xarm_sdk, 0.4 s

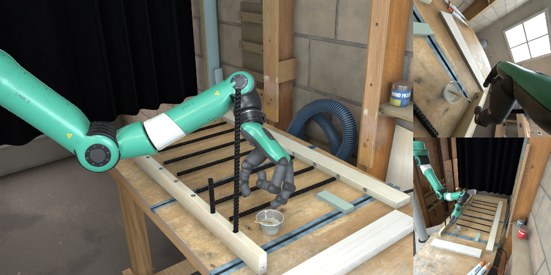R 170 -640 992, -43 24 -87, -54 -84 3, 40, tips 22 17 145, 22 99 146, 9 54 93. Camera -645 -738 1513, 88 23 -41, 22 -97 -7
arm.set_servo_cartesian([170.5, -639.7, 992.0, 177.7, 29.7, -33.7])
arm.set_gripper_position(284)
arm.move_thumb(22.0, 16.7, 144.8)
arm.move_index(21.9, 99.3, 146.4)
arm.move_middle(8.7, 54.4, 92.7)

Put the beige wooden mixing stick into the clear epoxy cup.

arm.set_servo_cartesian([174.3, -642.1, 1049.0, 177.8, 29.8, -33.8])
arm.move_thumb(21.9, 16.7, 144.8)
arm.move_index(22.4, 99.6, 146.6)
arm.move_middle(8.7, 54.2, 92.2)
